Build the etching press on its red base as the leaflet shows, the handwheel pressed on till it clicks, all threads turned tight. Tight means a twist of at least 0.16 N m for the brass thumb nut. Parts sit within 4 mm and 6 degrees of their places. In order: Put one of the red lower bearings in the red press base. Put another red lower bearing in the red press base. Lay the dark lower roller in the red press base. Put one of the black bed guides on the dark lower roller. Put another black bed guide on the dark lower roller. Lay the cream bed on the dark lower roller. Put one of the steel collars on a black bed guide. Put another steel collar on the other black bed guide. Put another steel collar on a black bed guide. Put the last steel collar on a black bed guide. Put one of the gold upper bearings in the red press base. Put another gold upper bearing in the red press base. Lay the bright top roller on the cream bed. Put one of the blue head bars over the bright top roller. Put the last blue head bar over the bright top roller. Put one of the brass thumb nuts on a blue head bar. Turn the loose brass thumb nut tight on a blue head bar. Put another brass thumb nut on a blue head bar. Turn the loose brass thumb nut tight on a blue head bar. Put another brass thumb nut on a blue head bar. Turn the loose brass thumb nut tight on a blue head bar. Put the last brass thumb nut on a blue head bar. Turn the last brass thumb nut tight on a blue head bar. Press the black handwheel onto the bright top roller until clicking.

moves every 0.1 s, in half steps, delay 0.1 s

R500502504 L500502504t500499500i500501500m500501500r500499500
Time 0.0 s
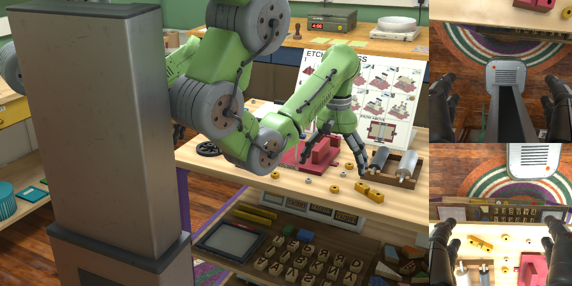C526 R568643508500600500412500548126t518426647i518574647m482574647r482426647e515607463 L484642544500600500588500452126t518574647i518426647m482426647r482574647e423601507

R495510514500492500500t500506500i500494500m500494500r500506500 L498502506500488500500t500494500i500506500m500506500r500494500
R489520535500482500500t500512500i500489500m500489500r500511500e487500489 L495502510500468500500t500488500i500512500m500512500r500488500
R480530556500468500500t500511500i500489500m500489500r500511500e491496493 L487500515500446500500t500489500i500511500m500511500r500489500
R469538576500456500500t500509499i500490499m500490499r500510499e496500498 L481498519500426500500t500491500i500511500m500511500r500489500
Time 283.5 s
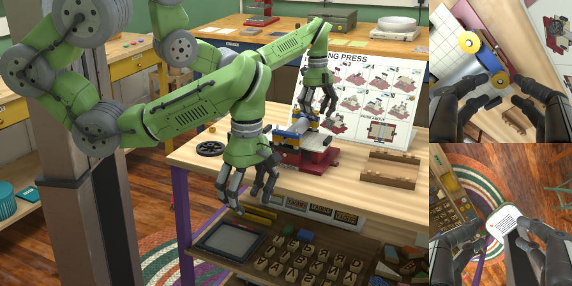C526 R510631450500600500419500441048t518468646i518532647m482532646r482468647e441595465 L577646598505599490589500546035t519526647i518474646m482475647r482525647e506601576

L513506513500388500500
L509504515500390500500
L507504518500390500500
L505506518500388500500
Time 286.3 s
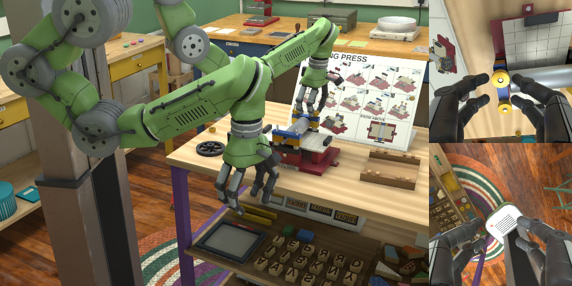C526 R510631450500600500419500441048t518468646i518532647m482532646r482468647e441595465 L571646604491599508435500424029t519522647i518477646m482477647r482523646e510607575

L508506505500536502500t500497500i500510500m500505500r500494500
L513508509500568500500t500501499i500499500m500505500r500495500
L517508511498596500500t499492497i500508497m500506498r500494498
L519508509500610500500t499482493i500520491m500518492r500483492
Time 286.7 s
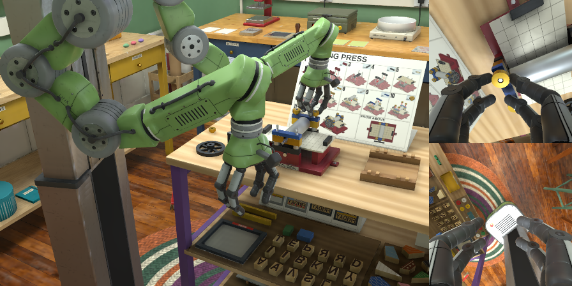C526 R510631450500600500419500441048t518468646i518532647m482532646r482468647e441595465 L573646605494599511411500455022t519519647i518481647m482486647r482513647e509607575

L518506505500612500500t500475489i500531485m500527485r500474485
L518506501500612500500t500475488i500532483m500523486r500477486
L520506499500612500500t500475488i500533483r500479488
L520504495500612500500
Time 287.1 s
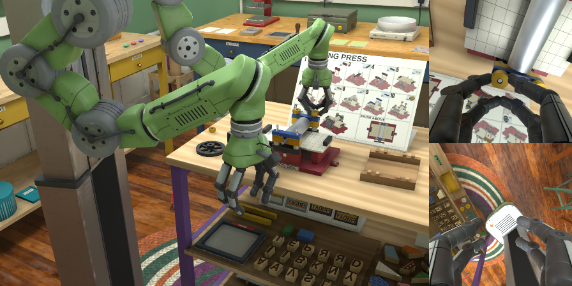C526 R510631450500600500419500441048t518468646i518532647m482532646r482468647e441595465 L576646605503599512404500526018t519516647i518482647m482495643r482505642e507607574

L515506491500612500500
L513506489498612500500
L511506487498612500500
L507506485500612500500
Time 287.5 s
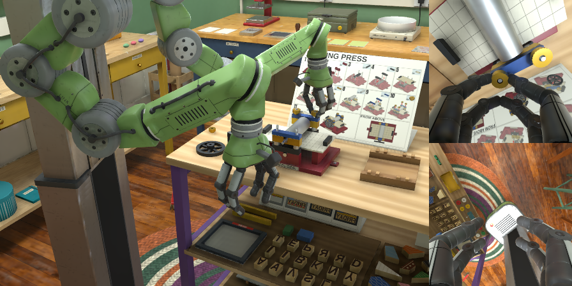C526 R510631450500600500419500441048t518468646i518532647m482532646r482468647e441595465 L579646603511599504465500594018t519516647i518482646m482495643r482505642e505607574

L505504486500612500500
L501504486498610500500
L497506486498610500500
L493506488500612500500
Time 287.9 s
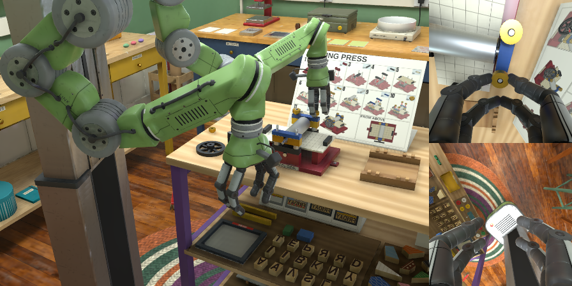C526 R510631450500600500419500441048t518468646i518532647m482532646r482468647e441595465 L579646599511599494546500589018t519516647i518482646m482495643r482505642e505605575

L491506491500612502500
L489506493500612502500
L488504497500612500500
L486504499498612500500
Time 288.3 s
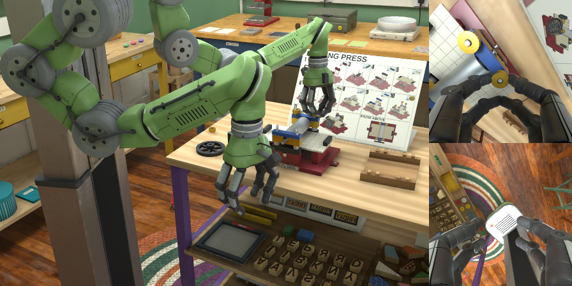C526 R510631450500600500419500441048t518468646i518532647m482532646r482468647e441595465 L576646597503599489597500524018t519516647i518482646m482495643r482505642e507601576

L486506503500612502500
L488506507500612502500
L489504511500612502500
L491504513500612500500
